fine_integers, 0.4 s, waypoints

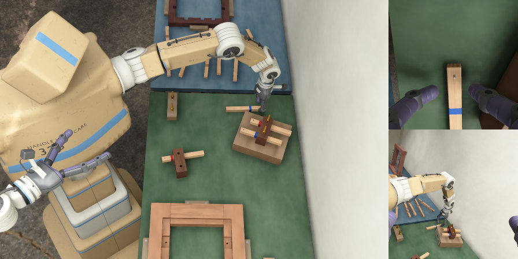R 293 2 587, -25 96 -10, 90 27 34, 126, tips 0 -74 146, 0 74 147. L 173 731 31, 0 0 -100, 86 -51 0, 33, tips 0 26 146, 0 -24 146. Base. Camera 839 -90 1495, -42 31 -85, 56 83 3
29310,238,58660,-8479,-16225,-12276,12610,0,-7439,14612,0,7362,14674,17278,73055,3139,27264,15582,-55,3331,0,2552,14580,0,-2439,14610,0,0,0

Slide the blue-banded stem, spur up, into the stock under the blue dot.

29278,282,58662,-8461,-16214,-12292,12610,0,-7436,14613,0,7360,14675,17402,72944,1443,27261,15581,-18,3462,0,2581,14623,0,-2544,14603,-4,7,-1
